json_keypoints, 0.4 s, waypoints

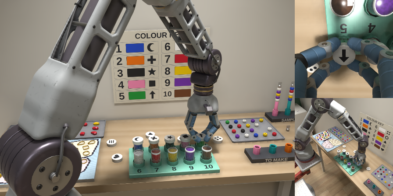R 613 -413 62, -4 0 -100, 3 100 0, 8, tips 19 -11 145, 18 13 145, -18 12 145, -18 -12 145. Camera -156 -170 537, 92 -8 -39, -10 -99 -3
{"arm": {"points": [617.7, -413.0, 181.5, 612.6, -426.7, 61.6, 613.4, -398.4, 61.7], "thumb": [19.3, -11.5, 145.2], "index": [18.4, 12.8, 145.1], "middle": [-18.4, 12.1, 144.6], "ring": [-18.4, -12.0, 145.2]}}

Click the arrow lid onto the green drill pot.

{"arm": {"points": [617.3, -412.4, 166.4, 612.2, -421.8, 46.4, 612.7, -401.8, 46.5], "thumb": [18.2, 0.9, 139.5], "index": [19.4, -6.3, 136.6], "middle": [-17.4, -5.8, 136.6], "ring": [-17.4, 7.6, 136.5]}}
